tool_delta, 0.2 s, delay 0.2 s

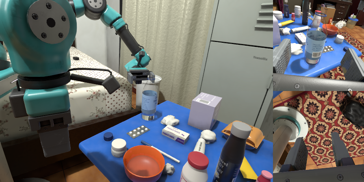R -134 191 238, 0 100 0, 44 0 -90, 46. L 38 235 725, 24 0 -97, -97 0 -24, 94. Camera 1025, 2 38 92, 100 -4 0

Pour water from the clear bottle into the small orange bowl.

R500500500 L508500495500500500500
